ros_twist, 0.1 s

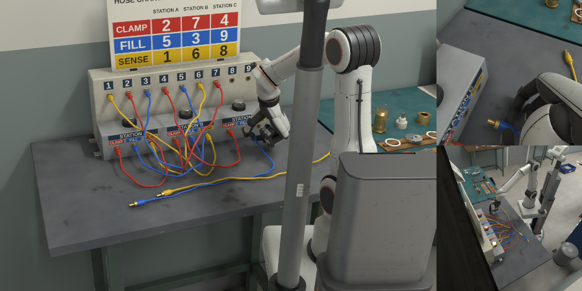R 558 177 35, 20 51 -84, 24 -86 -46, 0, tips 25 52 154, 29 81 157, 9 64 89, -15 61 79, -31 60 72. Base. Camera -1064 387 926, 87 -5 -49, -5 -100 2

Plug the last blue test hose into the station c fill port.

twist: {linear: {x: 0.047, y: 0.016, z: -0.011}, angular: {x: 0.00, y: 0.00, z: 0.00}}
gripper: {position: 0.000}
thumb: {thumb_x: 0.000, thumb_y: 0.000, thumb_z: 0.000}
index: {index_x: 0.000, index_y: 0.000, index_z: 0.000}
middle: {middle_x: 0.000, middle_y: 0.000, middle_z: 0.000}
ring: {ring_x: 0.000, ring_y: 0.000, ring_z: 0.000}
little: {little_x: 0.000, little_y: 0.000, little_z: 0.000}
cmd_vel: {linear: {x: 0.000, y: 0.000}, angular: {z: 0.00}}
